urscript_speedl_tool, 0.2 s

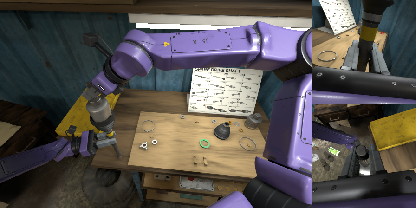R -194 267 319, -74 64 18, 23 -1 97, 24. L -186 523 321, 97 -1 25, 25 0 -97, 25. Base. Head -23 45. Camera 714, 0 71 71, 100 0 0

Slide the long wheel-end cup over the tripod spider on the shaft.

speedl(in_tool([0.056, 0.003, -0.052, -0.01, 0.05, -0.02]), a=5) # right
rq_move(218) # right
speedl(in_tool([0.000, 0.000, 0.000, 0.00, 0.00, 0.00]), a=5) # left
rq_move(216) # left
set_base([0.000, 0.000, 0.00])
set_head([0.00, 0.00])
